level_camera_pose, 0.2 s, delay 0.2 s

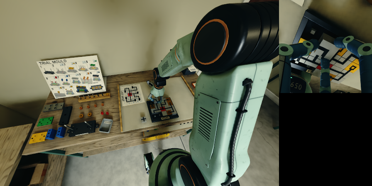R 121 603 386, 1 100 -1, 98 -1 20, 32, tips 0 -21 145, 22 12 147, -22 12 147. Base. Camera 682, 0 80 59, 100 0 0
R530651347501600499598499520032t500500500i500500500m500500500 B500500500

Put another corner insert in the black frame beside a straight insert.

R530654347501600498598499520017t500502499i485497495m516497494
